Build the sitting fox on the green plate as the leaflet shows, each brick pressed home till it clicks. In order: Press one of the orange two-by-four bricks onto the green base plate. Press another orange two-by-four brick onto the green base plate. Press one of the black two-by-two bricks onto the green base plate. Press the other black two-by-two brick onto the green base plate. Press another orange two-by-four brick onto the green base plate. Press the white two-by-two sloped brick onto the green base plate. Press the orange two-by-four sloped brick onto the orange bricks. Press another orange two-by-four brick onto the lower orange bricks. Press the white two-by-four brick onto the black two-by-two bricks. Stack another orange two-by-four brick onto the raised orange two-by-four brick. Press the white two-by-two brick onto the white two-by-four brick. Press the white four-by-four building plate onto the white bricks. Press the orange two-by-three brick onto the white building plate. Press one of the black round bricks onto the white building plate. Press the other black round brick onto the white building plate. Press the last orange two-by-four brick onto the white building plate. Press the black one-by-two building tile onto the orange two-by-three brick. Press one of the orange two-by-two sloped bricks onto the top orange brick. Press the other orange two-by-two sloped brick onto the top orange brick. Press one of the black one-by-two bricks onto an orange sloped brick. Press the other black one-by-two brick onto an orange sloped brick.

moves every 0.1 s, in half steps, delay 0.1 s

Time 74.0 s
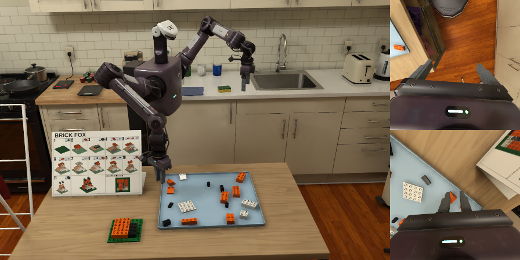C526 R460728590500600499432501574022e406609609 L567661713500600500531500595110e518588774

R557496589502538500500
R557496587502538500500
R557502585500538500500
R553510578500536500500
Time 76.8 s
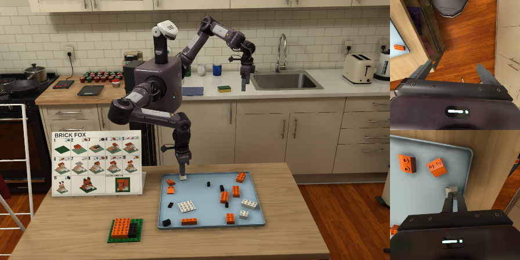C526 R480741619500600500474500597009e418643592 L567661713500600500531500595110e518588774

hold
hold
R498486502
R498470502
R496450498500494500500
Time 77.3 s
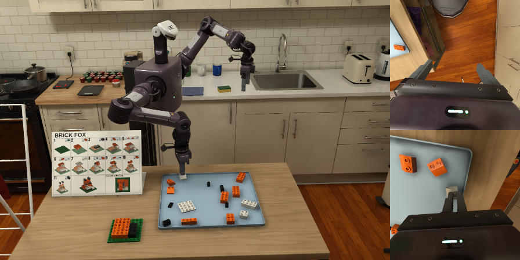C526 R480738619500600500474500597008e418640593 L567661713500600500531500595110e518588774

R492438492500486500500
R478446468500478500500
R465462444500470500500
R457478428500466500500
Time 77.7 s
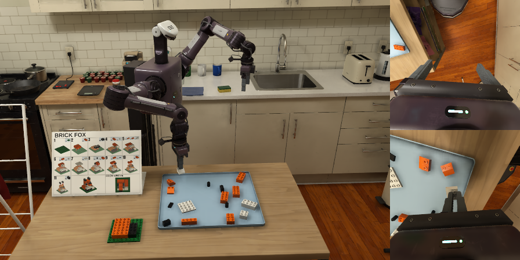C526 R476727612499600500459500591008e412623599 L567661713500600500531500595110e518588774

R451490420500464500500
R451496416500462500500
R451498418500462500500
R451498418500462500500
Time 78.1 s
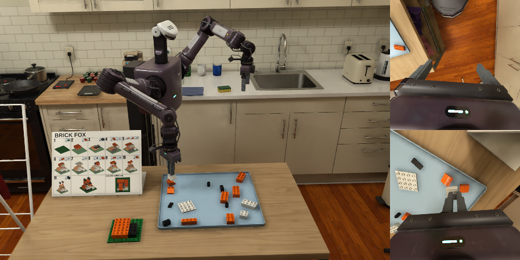C526 R466726594500600500435500576008e407611607 L567661713500600500531500595110e518588774

R451496418498464500500
R451496418498464500500
R449498420500462500500
R449498420500462500500
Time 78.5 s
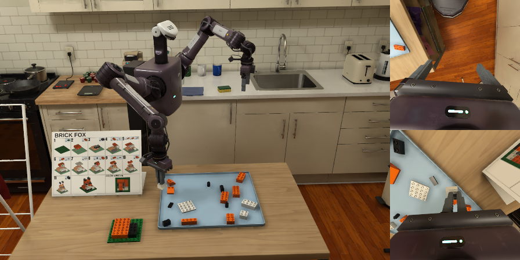C526 R455726575500600500417500555008e408608609 L567661713500600500531500595110e518588774

R451496418498462500500
R451496418498462500500
R451498420500464500500
R453500420500464500500
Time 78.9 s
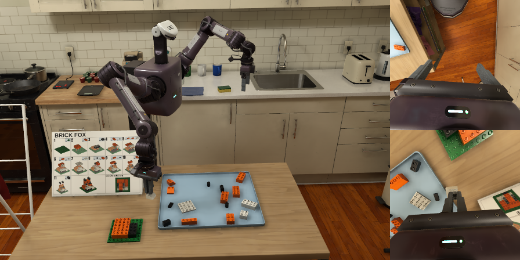C526 R445725557500600500405500530008e411608607 L567661713500600500531500595110e518588774

R453502420498464500500
R455508428498466500500
R461516438498470500500
R472526456500474500500
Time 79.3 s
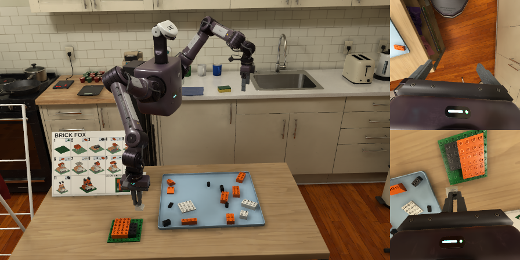C526 R435728540500600500400500505008e416613602 L567661713500600500531500595110e518588774

R482534474500480500500
R492532488498488500500
R498524500
R498516504
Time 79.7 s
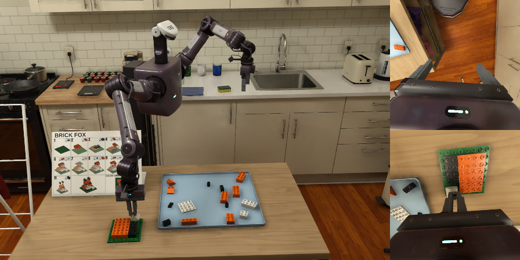C526 R433735536500600500400500495008e418618599 L567661713500600500531500595110e518588774

R498514504
R498508502
hold
hold
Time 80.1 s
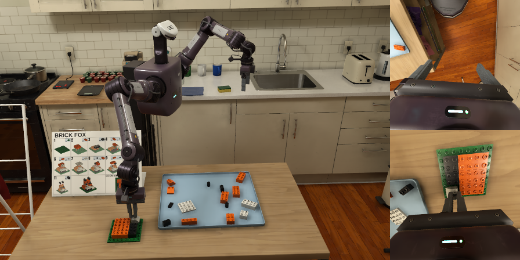C526 R433737536500600499400500495008e418620598 L567661713500600500531500595110e518588774

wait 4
R498496504
hold
hold
hold
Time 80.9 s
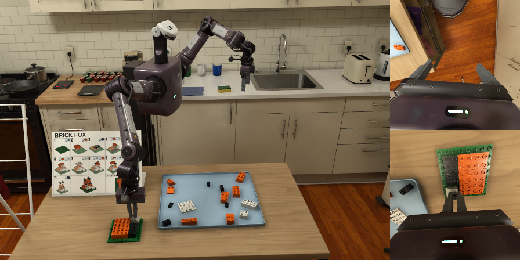C526 R433737536500600499400500495008e418620598 L567661713500600500531500595110e518588774

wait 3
R496502498
R492506494
R492506494
R494502496
R496502498
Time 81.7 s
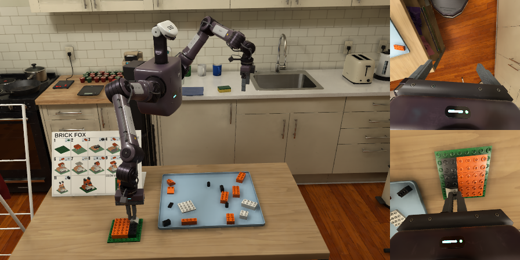C526 R432738535500600500400500495008e418621597 L567661713500600500531500595110e518588774

R498502502
R498504504
R498504502
R498500502
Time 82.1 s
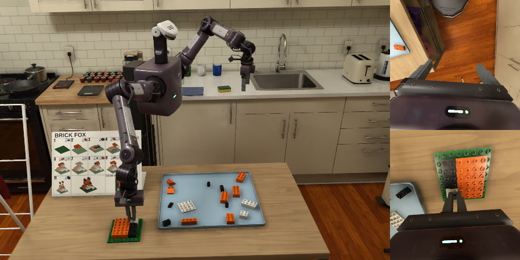C526 R432739535500600499400500495008e418622597 L567661713500600500531500595110e518588774

R498496502500500500510
R498496504500500500508
hold
hold
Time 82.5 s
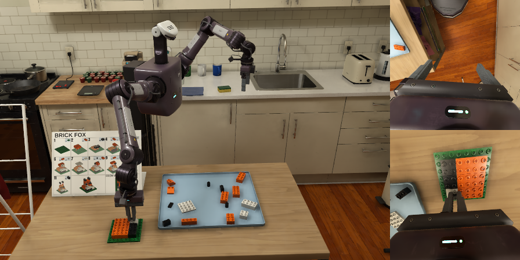C526 R431739534500600500400500495008e418622597 L567661713500600500531500595110e518588774

hold
hold
hold
R500494502
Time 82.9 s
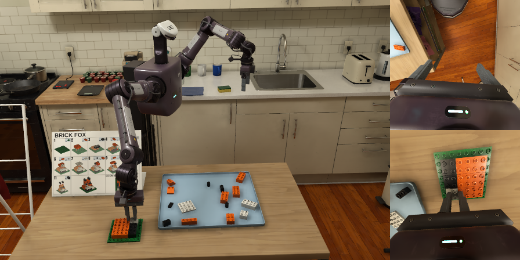C526 R432739535500600499400500495016e418622597 L567661713500600500531500595110e518588774

R500488502
R498486502
R498486504
hold
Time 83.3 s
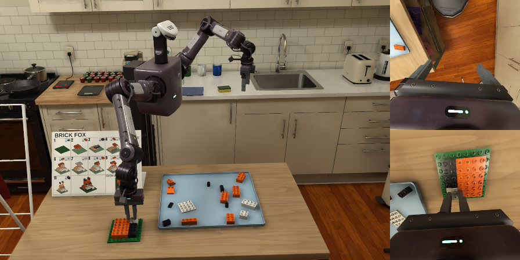C526 R432737535500600500400500495016e418621598 L567661713500600500531500595110e518588774

R498496502
R498498502500500500484
hold
hold
hold
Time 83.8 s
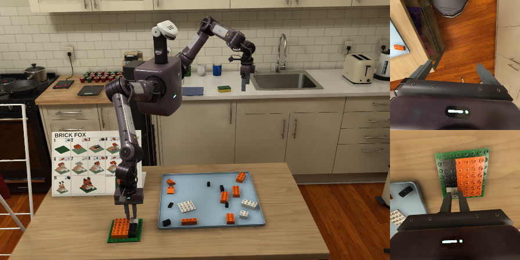C526 R432737534500600500400500495016e418621598 L567661713500600500531500595110e518588774

hold
hold
R500500502
R500504504
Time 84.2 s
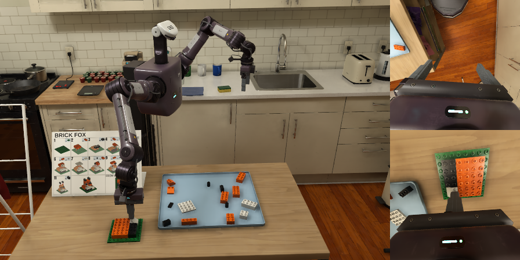C526 R432737534500600500400500495000e418621598 L567661713500600500531500595110e518588774

R498508504
R498508502
R498508502
R500506504
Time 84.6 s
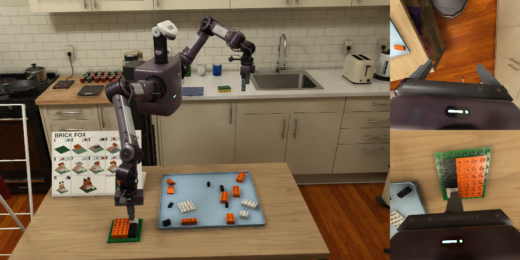C526 R432738534500600500400500495000e418622597 L567661713500600500531500595110e518588774

R500508504
R500512504
R500514504
R500518504
